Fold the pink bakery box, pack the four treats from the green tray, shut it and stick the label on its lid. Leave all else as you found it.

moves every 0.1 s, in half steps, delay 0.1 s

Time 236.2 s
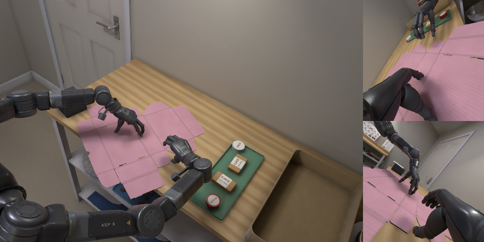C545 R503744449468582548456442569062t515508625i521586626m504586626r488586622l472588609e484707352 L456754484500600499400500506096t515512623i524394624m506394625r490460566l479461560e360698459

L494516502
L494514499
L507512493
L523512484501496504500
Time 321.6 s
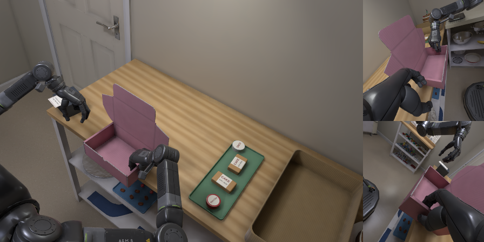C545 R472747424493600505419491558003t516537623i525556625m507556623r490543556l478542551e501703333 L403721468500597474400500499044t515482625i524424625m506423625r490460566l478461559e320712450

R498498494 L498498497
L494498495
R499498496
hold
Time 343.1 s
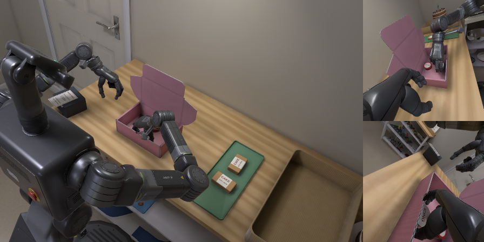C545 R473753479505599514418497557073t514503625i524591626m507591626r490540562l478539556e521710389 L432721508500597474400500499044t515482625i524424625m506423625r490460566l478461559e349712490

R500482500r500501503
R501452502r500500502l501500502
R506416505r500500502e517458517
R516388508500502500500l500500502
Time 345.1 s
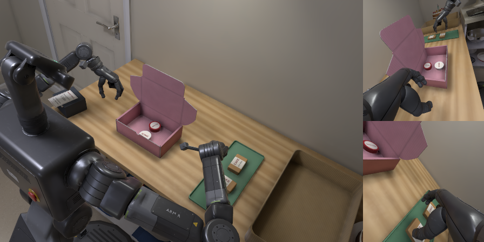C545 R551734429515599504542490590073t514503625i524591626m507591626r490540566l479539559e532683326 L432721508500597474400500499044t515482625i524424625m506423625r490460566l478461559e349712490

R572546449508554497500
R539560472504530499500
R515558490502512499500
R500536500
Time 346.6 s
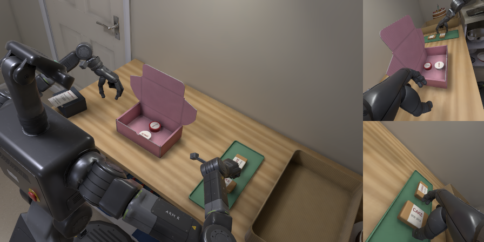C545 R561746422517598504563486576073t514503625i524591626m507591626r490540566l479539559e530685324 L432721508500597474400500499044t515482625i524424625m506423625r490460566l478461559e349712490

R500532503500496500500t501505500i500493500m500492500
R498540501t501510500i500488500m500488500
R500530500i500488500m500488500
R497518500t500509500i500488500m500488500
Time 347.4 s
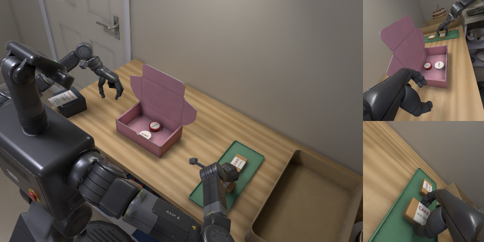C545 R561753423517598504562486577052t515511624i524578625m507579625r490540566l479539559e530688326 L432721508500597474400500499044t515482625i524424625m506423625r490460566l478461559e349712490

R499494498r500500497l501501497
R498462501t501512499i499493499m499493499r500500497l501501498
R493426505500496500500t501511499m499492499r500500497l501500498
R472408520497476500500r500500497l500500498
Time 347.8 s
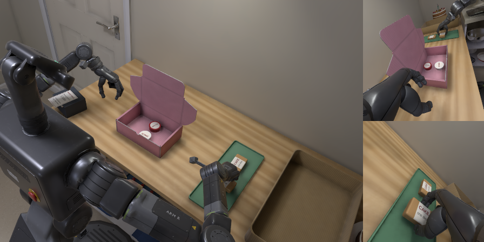C545 R561747423517599504562486578050t515513624i523577625m506577625r490540562l479540556e530686325 L432721508500597474400500499044t515482625i524424625m506423625r490460566l478461559e349712490

R444416535496456501500t501512499r500500497l500500498
R419436552493438500500
R408454560491428501500i500494500r500501497l500501498
R404466566488422501500e517514552
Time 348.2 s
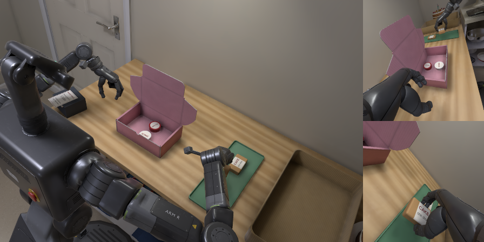C545 R548734432515599505529491595049t516512624i523577625m506577625r490540559l479540553e532684328 L432721508500597474400500499044t515482625i524424625m506423625r490460566l478461559e349712490

R404470566491420501500
R403468567491422501500t500512499r499501499l500501498
R401470568491424501500
R396474571494428502500
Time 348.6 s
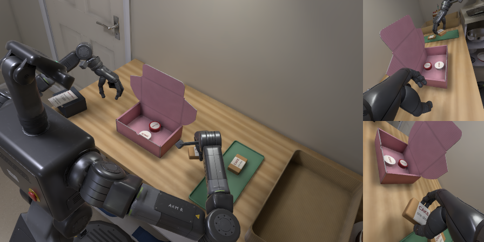C545 R529728445511599505477497597049t516512624i524577625m506577625r490542557l478542551e536688343 L432721508500597474400500499044t515482625i524424625m506423625r490460566l478461559e349712490

R392480576497436502500r500501499
R393488581501450504500
R394494583503462505500e490522610
R396500581506470505500
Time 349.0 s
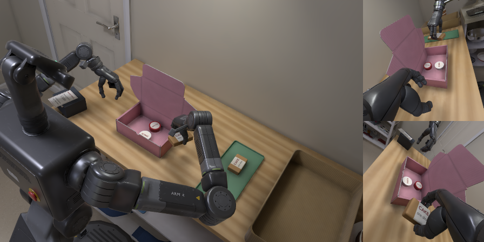C545 R508726461506600508444497583049t515512624i524577625m506577625r490542556l478542551e535694364 L432721508500597474400500499044t515482625i524424625m506423625r490460566l478461559e349712490

R394500583508472504500
R395500584509472506500
R395500584507472507500
R395500584506472505500
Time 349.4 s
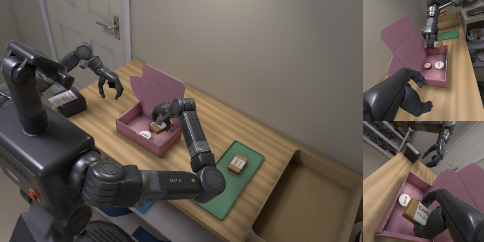C545 R487727478500599513429491570049t515512624i524577625m506577625r490542556l478542551e529698385 L432721508500597474400500499044t515482625i524424625m506423625r490460566l478461559e349712490

R399504579506472505500
R413526567508476504500
R434552552505484504500t499512499r500501500e452522554
R460576531504492502500
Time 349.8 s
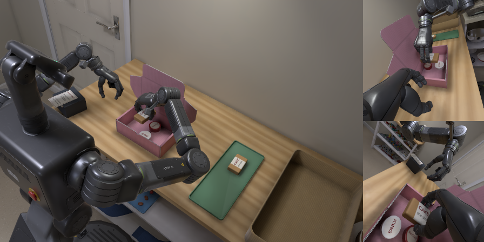C545 R470732493495599516419487557049t515512624i524577625m506577625r490543556l478542551e519702402 L432721508500597474400500499044t515482625i524424625m506423625r490460566l478461559e348712490

R479584515
R492580503
R496566501
R497552500
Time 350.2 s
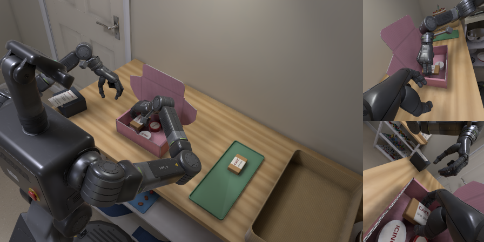C545 R467748495494598517418486556049t514512624i524577625m506577625r490543556l478542551e514708402 L432721508500597474400500499044t515482625i524424625m506423625r490460566l478461559e348712490

R499540498
R500522497
hold
hold
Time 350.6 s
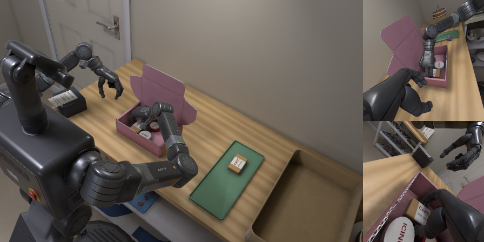C545 R467753495495598517418486556049t514512624i524577625m506577625r490543556l478542551e512711402 L432721508500597474400500499044t515482625i524424625m506423625r490460566l478461559e348712490

Rt501509499i500496499m500496499
Rt500503500i500499500m500498500
Rt500499500i500501500m500501500
Rt500499500i500501500m500501500
Rt500498500i500502500m500502500
Rt500498500i500502500m500502500
R500500497500500500500t500494500i500507500m500507500r500499501l500499501
Rt501489500i500512500m500511500r500500503
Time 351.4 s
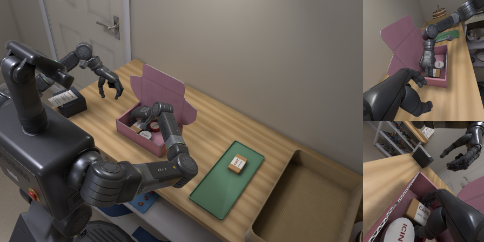C545 R467753495495598517418486556055t514510624i524580625m506580625r490543556l478542551e512711402 L432721508500597474400500499044t515482625i524424625m506423625r490460566l478461559e348712490

Rt501488500i500510500r500498506l500499504
Rt502488500m500508500r500499503l501497505
Rt502490499m500506499r500497504l501498506
Rr500498504
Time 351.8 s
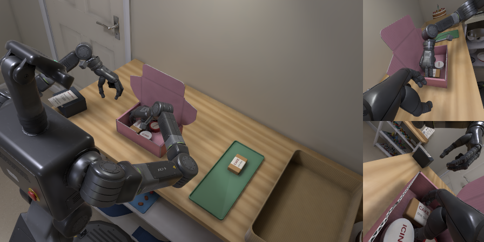C545 R467753495495598517418486556074t514501625i524590625m506589626r490541561l478539555e512711402 L432721508500597474400500499044t515482625i524424625m506423625r490460566l478461559e349712490

Rt501501500m500502500r500499505l500500504
Rt501503500i500498500m500499500l500501502
Rt501509501i500496500m500496500r500501499l500501499
Rt501512501i500494500m500494499r500500497l501500497
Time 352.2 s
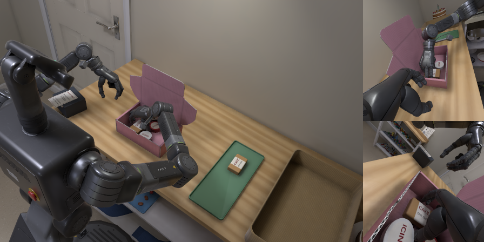C545 R467753495495599516418487556076t515499624i524590625m506590625r490540566l478539559e512711402 L432721508500597474400500499044t515482625i524424625m506423625r490460566l478461559e349712490

Rt501512501r500500497l501501497
Rt500501500i500504500m500504500r500500502l500500502
R499496498r500500502l500500502
R500470497t501496499
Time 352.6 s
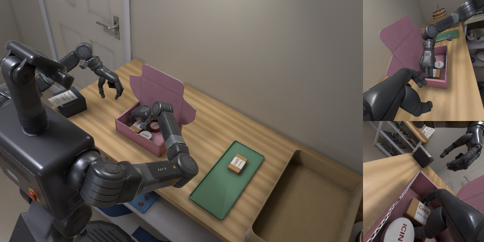C545 R467753495495599516418487556067t515506625i524588626m506588625r490540564l479539558e512711402 L432721508500597474400500499044t515482625i524424625m506423625r490460566l478461559e349712490

R505434494t501496499m500501500r500500501l500500501
R517398486t500499499
R531384475500500500500e542446490
R559396456499500498500t500501500
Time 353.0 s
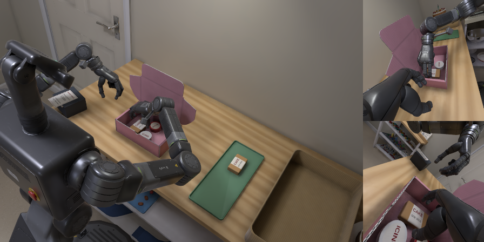C545 R469740494495598517418486556073t515502624i524591625m506591625r490540566l478539559e518704401 L432721508500597474400500499044t515482625i524424625m506423625r490460566l478461559e348712490

R584424438497500495500
R603458424495500493500
R611480418494498495500
R615494416494498495500
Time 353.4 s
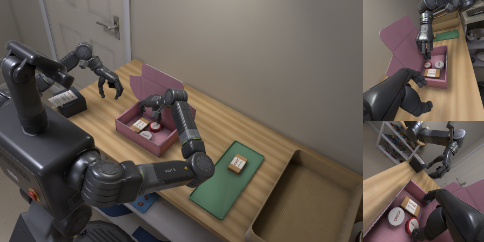C545 R485727482498599515418490557072t515503624i524591625m506591625r490540566l478539560e528698389 L432721508500597474400500499044t515482625i524424625m506423625r490460566l478461559e348712490

R616496415494500492500e537480415
R615498413494500492500e533476415
R615496416494500492500
R619500423497500490500
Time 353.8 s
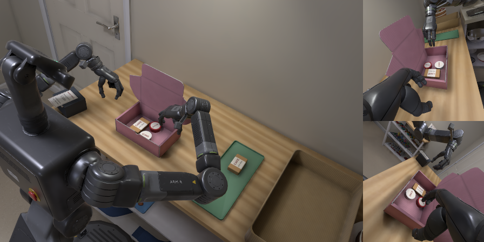C545 R508726465503599512418496556072t515503624i524591625m506591625r490540566l478539560e534694372 L432721508500597474400500499044t515482625i524424625m506423625r490460566l478461559e348712490

R622504430501500487500
R628512441508498484500
R630518454515498480500
R631522463520498476500
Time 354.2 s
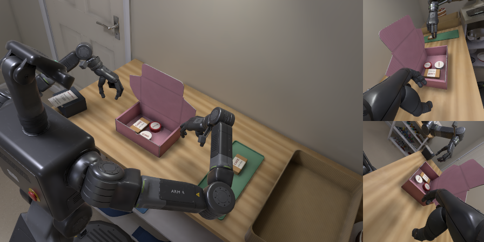C545 R533728452511598515417501556072t515503624i524591625m506591625r490540566l478539560e536692359 L432721508500597474400500499044t515482625i524424625m506423625r490460566l478461559e348712490

R632524465521498475500e502494462
R633524467521498475500e502492469
R632526468521498475500
R617532475519498479500
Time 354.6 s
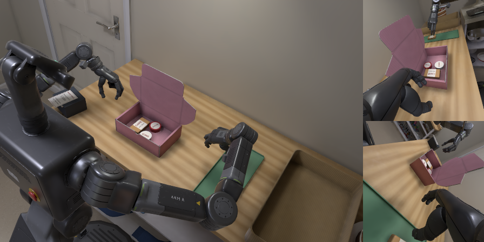C545 R560733446526592528417507555072t515503624i524591625m506591625r490540566l478539560e536691353 L432721508500597474400500499044t515482625i524424625m506423625r490460566l478461559e349712490

R598542487514498482500
R565554505509498489500
R537558518
R512540516
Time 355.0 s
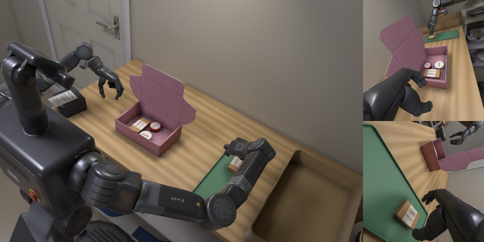C545 R578742445535586537417510555072t515503624i524591625m506591625r490540566l478539560e535695358 L432721508500597474400500499044t515482625i524424625m506423625r490460566l478461559e349712490

hold
hold
hold
hold
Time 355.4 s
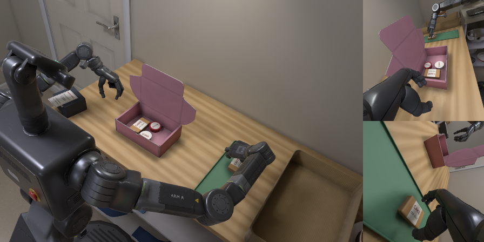C545 R579745446535586537417510555072t515503624i524591625m506591625r490540566l478539560e535696360 L432721508500597474400500499044t515482625i524424625m506423625r490460566l478461559e348712490

R499516498500502500500t500507500i500495500m500494500
R498532497500504500500t500513500i500489500m500489500
R498538497t500513500i500488500m500488500
R496530498t500512500i500489500m500488500
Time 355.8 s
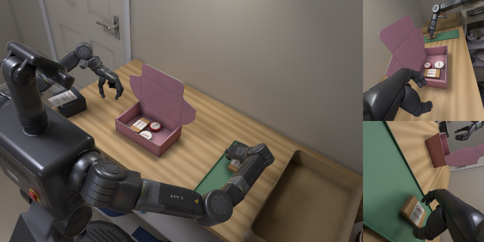C545 R579750446536586536418510556057t515511624i524583626m506583625r490540566l478539560e534698360 L432721508500597474400500499044t515482625i524424625m506423625r490460566l478461559e349712490

R497516500t500505500i500501500m500489500
Rt501503500i500499500m501500500
Rt502509499i500498499m500500499r500501498l501500498
Rt502513499i499495500m500499499r500500497
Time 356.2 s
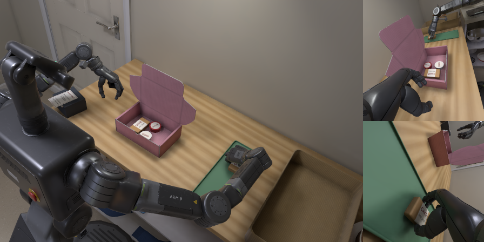C545 R579752446536586536418510557052t514513624i524581626m506579626r490540566l478539560e534699360 L432721508500597474400500499044t515482625i524424625m506423625r490460566l478461559e349712490

Rt502512499m500496499l501500497
R499496498t502512499i500493500m500494499r500500497
R497464500r500500497l500500498
R490428500i500493499l500500498
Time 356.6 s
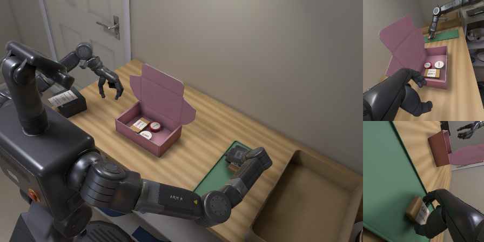C545 R579752446536586536418510557050t515515624i524580626m506580625r490540562l479539556e534699360 L432721508500597474400500499044t515482625i524424625m506423625r490460566l478461559e349712490

R462406505496502505500r500500497l500500498
R424414510489502513500e511464477
R388434518483502517500r500501497l500501498
R370454521481500521500
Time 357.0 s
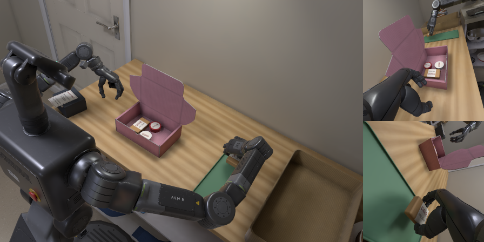C545 R569737447532589532418509557050t516515624i524580625m506579625r491540559l479539554e536692356 L432721508500597474400500499044t515482625i524424625m506423625r490460566l478461559e348712490

R361464522480500524500
R361468522480502524500r499501498l500501498
R361468522479502522500
R361468525481502521500
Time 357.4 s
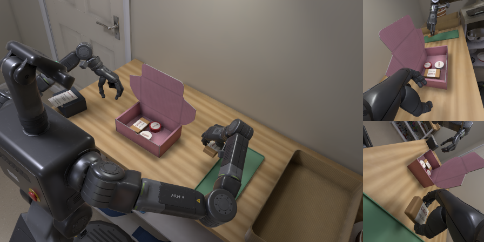C545 R543730452518597519418504557050t516515624i524580625m506579625r490541557l478541552e536692359 L432721508500597474400500499044t515482625i524424625m506423625r490460566l478461559e349712490

R363474536491500511500r500502499l500501499e497502541
R370484548501500502500e496502542
R374494560514498488500e490510549
R379498569519498479500e486516556
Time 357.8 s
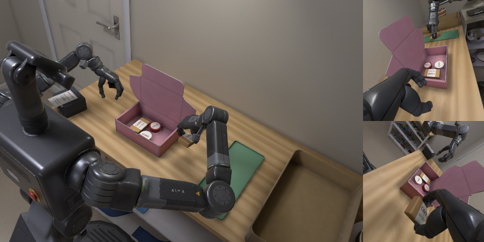C545 R516727460513598514418503557050t516515624i524580625m506579625r490543556l478542551e535693368 L432721508500597474400500499044t515482625i524424625m506423625r490460566l478461559e349712490

R383502573526498474500
R387506573526498474500
R402524562524498475500
R426546548519498479500
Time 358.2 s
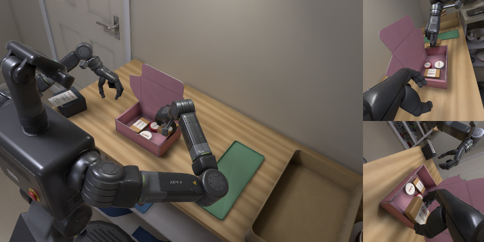C545 R495728475529591529418508556050t516515624i524580625m506579625r490543556l478542551e531697381 L432721508500597474400500499044t515482625i524424625m506423625r490460566l478461559e348712490

R465572520512500486500
R500584497
R520584483
R521574485
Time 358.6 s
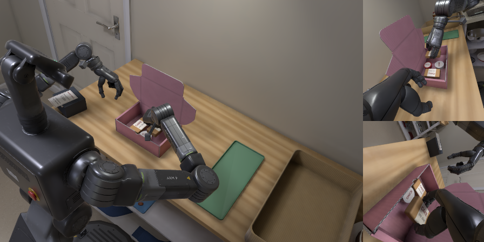C545 R489741479536586535419511557050t516515624i524580625m506579625r490543556l478542551e527705381 L432721508500597474400500499044t515482625i524424625m506423625r490460566l478461559e348712490

R513558491
R504544495
R499524498502498499500
R498514497
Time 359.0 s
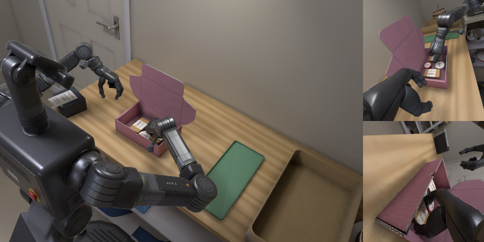C545 R491752478536586536419510557049t516515624i523579625m506578625r490543556l478542551e526709378 L432721508500597474400500499044t515482625i524424625m506423625r490460566l478461559e349712490

hold
hold
R499498498500500500500
hold
Rt499512499i500495500
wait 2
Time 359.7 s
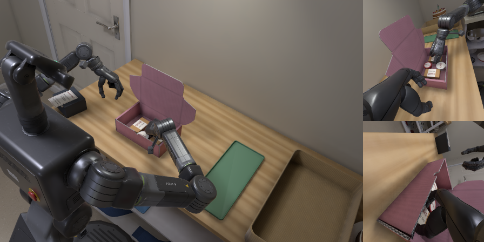C545 R491752478536586537418511557049t515514625i524579626m506578625r490543556l478542551e526709378 L432721508500597474400500499044t515482625i524424625m506423625r490460566l478461559e349712490

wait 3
Rt500509499i500496500m500497500 Lt500503500i500497500m500497500
Rt500503500i500499500m500499500 Lt500509500i500491500m500492500
Rt500499500i500501500m500501500 Lt500509500i500491500m500491500
Rt500499500i500501500m500501500 Lm500494500
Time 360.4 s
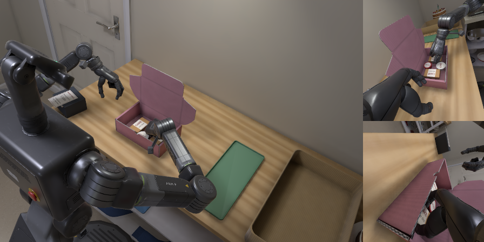C545 R491752478536586536418510557052t515513625i524580626m506579625r490543556l478542551e526709378 L432721508500597474400500499058t515489625i524417626m506417625r490460566l478461559e349712490

Rt500498500i500502500m500502500
Rt500498500i500503500m500503500
Rt500494500i500507500m500506500r500499502l500499501
Rt500489500i500514500m500511500r500498504l500498504
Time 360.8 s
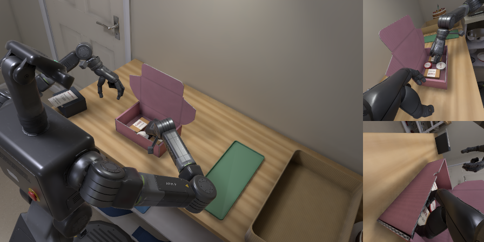C545 R491752478536586536418511556058t515510625i523583626m506583625r490543556l478542551e526709378 L432721508500597474400500499062t515491625i524415625m506415625r490460566l478461559e349712490

Ri500515499m500510500r500497505l501497504
Ri500513498r500499506l501498505
Ri501508498l501500503
Rt500498499i501504499r500500502l500500503
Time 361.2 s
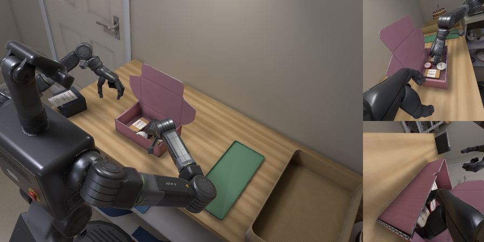C545 R491753478536586536418511556079t515501625i523599624m506593625r490541562l479539556e526709378 L432721508500597474400500499062t515491625i524415625m506415625r490460566l478461559e349712490

R499490498t500498499i501499500r500499504l500500503
R497460500t500503500i500493501m500498500r500499502
R492424503498502501500t500509501i499490502m500496500r500500499l501500499
R485390506496504505500t500500501i500496501m500501500r500500501l501500501
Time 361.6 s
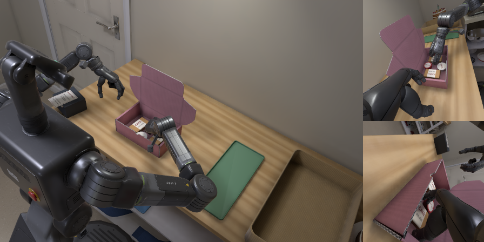C545 R490746478536586536418511557074t515503625i524593625m506591625r490540565l479539559e527706380 L432721508500597474400500499062t515491625i524415625m506415625r490460566l478461559e348712490

R483376504491510511500t500497500m500502500
R505388487480524527500
R532416465467536543500
R555442449459544553500
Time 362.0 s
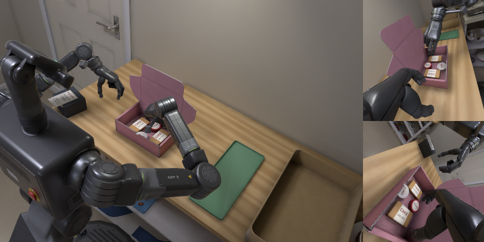C545 R490726476525595520426505567077t515501625i524593625m506593625r490540566l479539560e530698384 L432721508500597474400500499062t515491625i524415625m506415625r490460566l478461559e348712490

R563458443459546556500 L503494498500494500500
R563468443458546555500 L511482505494474499500
R559472446461548552500 L516470513489452498500
R556470455464554550500 L520462518486438498500
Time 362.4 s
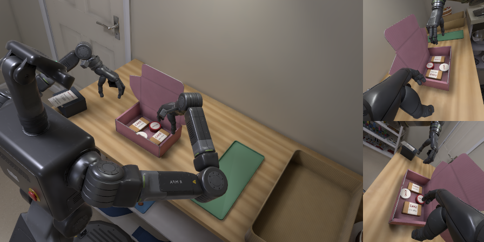C545 R501719464490599491449503586077t515500625i524593625m506593625r490540566l479539560e533695377 L434719509505596471401500483062t515492625i524415625m506415625r490460566l478461559e348712490

R553468465471560545500 L520460518488436496500
R546464482479566537500e513482456 L522460517488436496500
R538462495485572528500 L522462517488436496500
R529460509489576520500 L523462515485436496500
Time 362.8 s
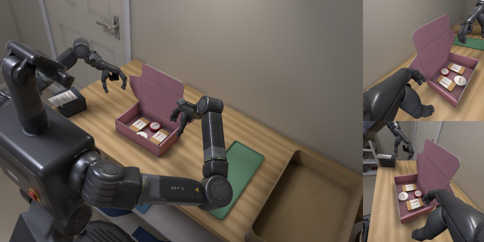C545 R509712460459590488489508599077t515500625i524593625m506593625r490540566l479539560e535692368 L438711513520593468418498443062t515492625i524415625m506415625r490460566l478461559e349711491

R523460518493580515500 L522462517485434496500
R519460523495582511500 L520462515486434498500
R516460526494582509500 L520462515488436496500
R515460524496582508500 L522462514486436498500
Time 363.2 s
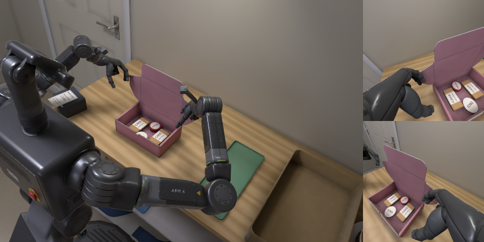C545 R513705465450586510541514590077t515500625i524593625m506593625r490540566l479539560e537688364 L443704516535589472450493414062t515492625i524415625m506415625r490460566l478461559e355710493

R513458525496582508500 L522462514486436498500
R513460525496582508500 L522460514486436498500
R512460528496582508500 L522460514488436496500e549462524
R511460526497582510500 L522462514487436495500e536436531
